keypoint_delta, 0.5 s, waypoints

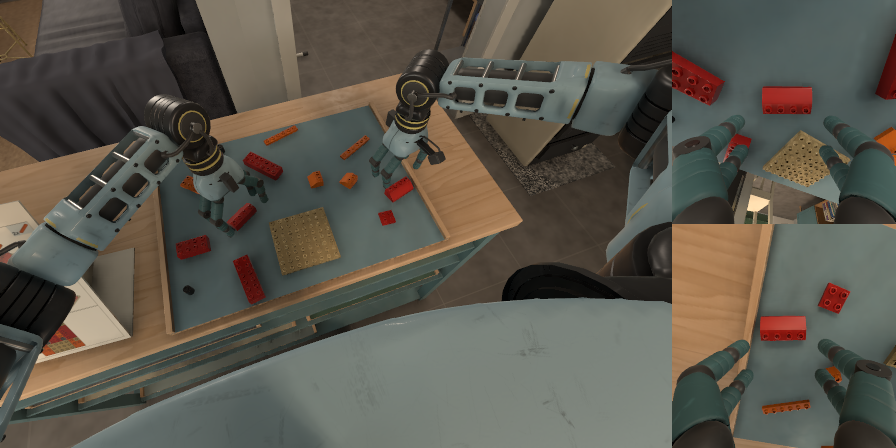R 135 539 413, 0 100 0, -81 0 -58, 70, tips 19 -43 131, 19 43 131, -19 43 131, -19 -43 131. L -197 544 309, 16 98 -13, 60 0 80, 82, tips 19 49 131, 19 -49 131, -19 -49 131, -19 49 131. Base. Head -19 63. Camera 1445, 0 89 45, 100 0 0

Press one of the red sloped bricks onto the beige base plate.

R500500500503501502496500497t500500500i500500500m500500500r500500500 L497522504504500506500501498t500500500i500500500m500500500r500500500 B500500500
